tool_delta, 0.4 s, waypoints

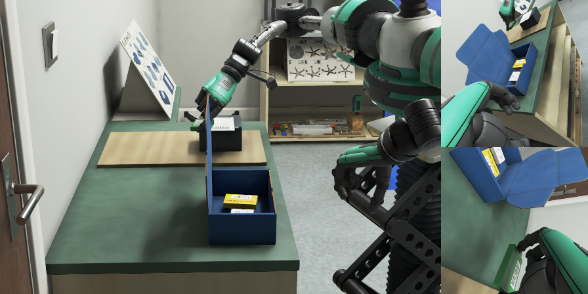R -47 549 1667, -56 82 11, -19 0 -98, 42, tips 14 9 124, 15 88 126, 6 45 63, -10 42 56, -22 42 51. L 249 513 1110, -9 99 11, 61 14 -78, 44, tips 14 -17 124, 24 -77 125, 6 -76 125, -10 -40 66, -22 -39 60. Base. Camera 682, 0 35 94, 100 1 0

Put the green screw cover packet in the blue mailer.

R578574446503501504486t501515499i501485500m500500500r499499501l501499500 L500500500500500500499t500499500i500500500r500499498l500500500 B500500500
